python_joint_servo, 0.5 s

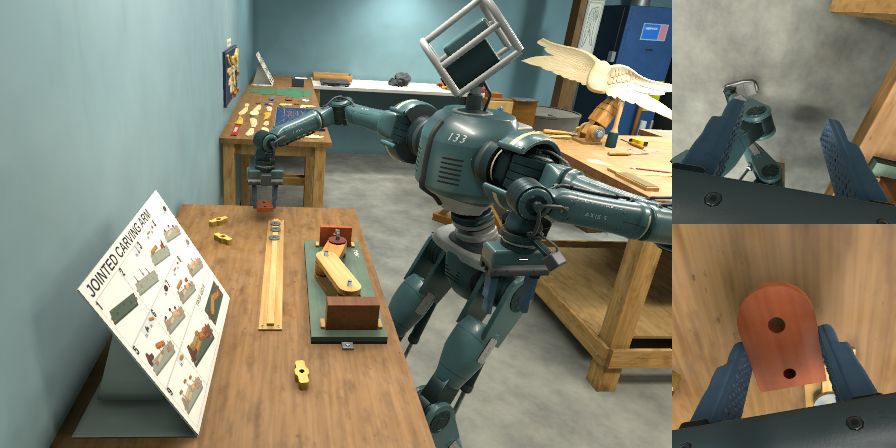R joints 102 83 -117 96 -90 75 118, 393 -494 48, 1 0 -100, -96 27 -1, 51. L joints 103 104 -93 130 93 -99 -84, 272 420 157, 0 0 -100, 94 -34 0, 60. Torso joints 376. Base. Camera 957 973 631, -46 -80 -38, -88 47 6
right.servo_j([1.788, 1.455, -2.047, 1.673, -1.577, 1.303, 2.053])
right.gripper.move(0.051)
left.servo_j([1.792, 1.809, -1.630, 2.267, 1.631, -1.724, -1.458])
left.gripper.move(0.060)
torso.move(0.376)
base.move(0.000, 0.000, 0.000)

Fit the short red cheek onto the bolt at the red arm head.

right.servo_j([1.777, 1.439, -1.986, 1.900, -1.616, 1.362, 1.630])
right.gripper.move(0.041)
